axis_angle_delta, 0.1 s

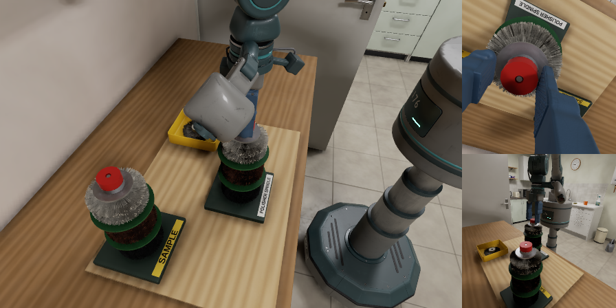R 616 247 1101, 1 1 -100, 2 100 1, 46. Camera 604 626 1443, 7 -67 -74, -99 -11 1

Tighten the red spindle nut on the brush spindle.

position: -1.0 -0.3 0.1; rotation: 0.02 0.00 1.00 27.5
